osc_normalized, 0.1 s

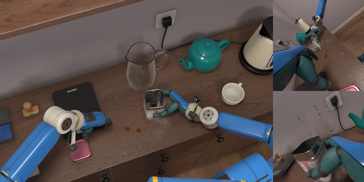R 529 -192 53, 28 90 -34, 95 -30 0, 69, tips 16 5 125, 20 88 125, 4 89 125. L 512 50 110, 0 0 -100, -5 100 0, 55, tips 16 1 125, 15 -94 125, 6 -43 74. Base. Camera 73 118 1297, 39 -20 -90, -44 -90 0

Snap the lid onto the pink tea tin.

[0.000, 0.002, 0.001, 0.000, 0.000, 0.000, -0.12, 0.000, 0.000, 0.000, 0.000, 0.000, 0.000, 0.000, 0.000, 0.000, -0.010, 0.133, -0.040, -0.001, 0.001, -0.064, -0.14, 0.000, 0.000, 0.000, 0.000, 0.000, 0.000, 0.000, 0.000, 0.000, 0.000, 0.000, 0.000]
